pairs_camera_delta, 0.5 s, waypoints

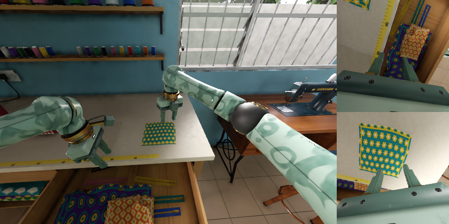R 0 35 557, -7 82 57, 87 -22 43, 50. L -224 162 398, 21 77 60, 17 57 -80, 44. Base. Head -10 35. Camera 587, 0 -82 -57

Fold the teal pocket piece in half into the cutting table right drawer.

R: position x=-33 y=+2 z=-3 rotation rx=+0.3 ry=-3.1 rz=-1.7 | L: position x=+0 y=+0 z=+0 rotation rx=+0.1 ry=+0.0 rz=+0.0 | base forward=+2 left=+2 turn_left=-3.1 | head pan=-0.1 tilt=+0.0
